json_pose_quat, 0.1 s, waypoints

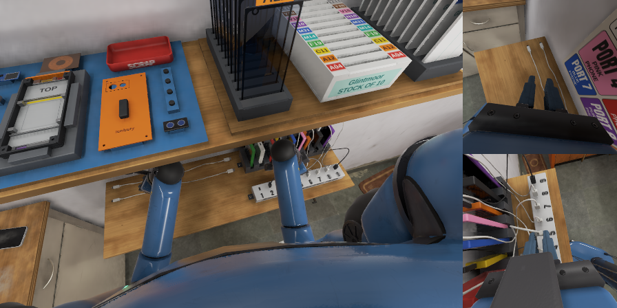R 366 -382 130, 0 -55 -84, -100 0 0, 15. L 450 194 175, 34 53 -78, 87 -49 4, 22. Base. Camera 96 -19 839, 50 -14 -86, -27 -96 0
{"right": {"position": [0.366, -0.382, 0.130], "rotation": [0.202, 0.677, -0.678, 0.203], "gripper": 0.015}, "left": {"position": [0.450, 0.194, 0.175], "rotation": [0.153, -0.812, -0.479, -0.298], "gripper": 0.022}, "base": [0.000, 0.000, 0.000]}

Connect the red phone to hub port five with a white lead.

{"right": {"position": [0.366, -0.382, 0.082], "gripper": 0.000}, "left": {"position": [0.446, 0.231, 0.167], "rotation": [0.181, -0.807, -0.462, -0.320]}}
